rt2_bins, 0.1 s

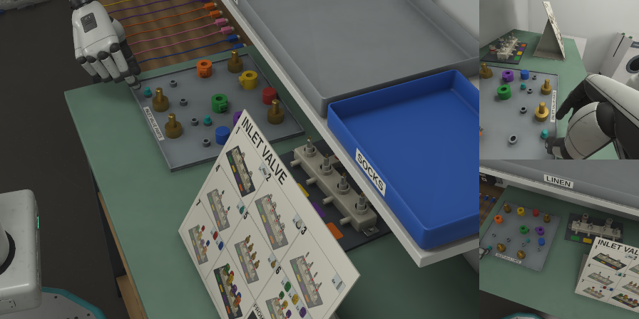R 455 352 70, 42 -8 -91, -12 -99 4, 22, tips 21 36 177, 22 97 178, 9 62 105, -14 57 94, -30 55 84. Base. Camera 407 -1131 1130, 14 72 -68, 98 -22 -3

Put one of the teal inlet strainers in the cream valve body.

0 130 127 124 128 128 128 231 128 132 128 128 124 128 128 128 128 128 128 128 128 128 128 128 128 128
